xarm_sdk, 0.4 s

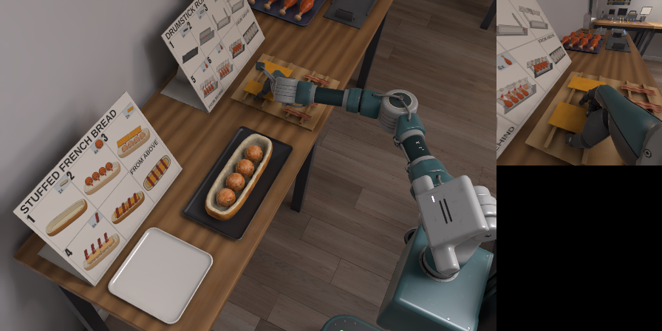R 698 -510 27, 57 0 -82, 1 -100 0, 45, tips 15 6 124, 15 87 125, 6 44 74, -10 40 66, -22 39 59. Base. Camera 227 545 1212, 25 -52 -82, -88 -47 3
arm.set_servo_cartesian([697.6, -510.3, 26.7, 179.7, -34.7, 0.9])
arm.set_gripper_position(397)
arm.move_thumb(15.1, 5.7, 124.4)
arm.move_index(14.8, 87.5, 125.5)
arm.move_middle(6.2, 43.7, 74.3)
arm.move_ring(-9.9, 40.3, 66.2)
arm.move_little(-21.6, 38.7, 59.3)
base.move(0.0, 0.0, 0.0)

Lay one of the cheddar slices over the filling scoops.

arm.set_servo_cartesian([697.4, -509.9, 22.7, 179.8, -34.6, 0.9])
arm.set_gripper_position(387)
arm.move_thumb(15.1, 8.0, 124.4)
arm.move_index(15.0, 85.2, 125.5)
arm.move_middle(6.2, 43.7, 74.4)
arm.move_ring(-9.9, 40.4, 66.3)
arm.move_little(-21.3, 38.7, 59.3)
